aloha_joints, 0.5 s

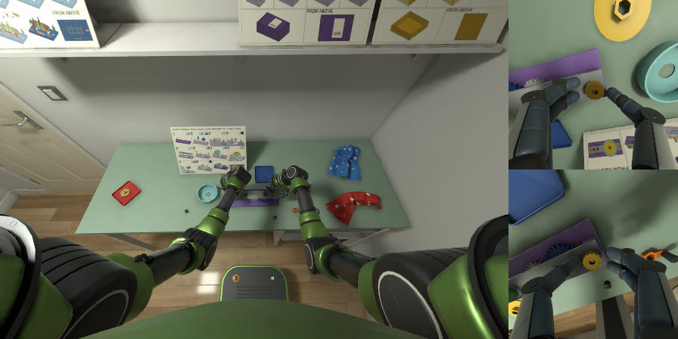R joints -4 10 73 39 -70 104, 539 -124 875, -1 -1 -100, -33 -95 1, 38, tips 0 -28 145, 12 27 146, -12 27 147. L joints -20 14 67 -39 -84 -83, 535 123 875, 0 -2 -100, 33 95 -2, 38, tips 0 28 145, 12 -27 147, -12 -27 146. Torso joints 803. Base. Head 0 57. Camera 103 0 1795, 54 0 -84, 0 -100 0
[-0.357, 0.243, 1.174, -0.686, -1.461, -1.449, 0.30, 0.000, 0.028, 0.145, 0.012, -0.027, 0.147, -0.012, -0.027, 0.146, -0.073, 0.173, 1.267, 0.673, -1.216, 1.808, 0.30, 0.000, -0.028, 0.145, 0.012, 0.027, 0.146, -0.012, 0.027, 0.147, 0.803, 0.000, 0.000, 0.000, 0.001, 1.000]

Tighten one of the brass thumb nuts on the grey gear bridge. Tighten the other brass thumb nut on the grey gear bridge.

[-0.262, 0.488, 0.805, -0.241, -1.943, -0.369, 0.30, 0.000, 0.029, 0.145, 0.012, -0.027, 0.147, -0.012, -0.027, 0.146, -0.113, 0.453, 0.864, 0.459, -1.848, 0.740, 0.31, 0.000, -0.028, 0.145, 0.012, 0.027, 0.146, -0.012, 0.028, 0.147, 0.803, 0.000, 0.000, -0.001, 0.001, 1.000]
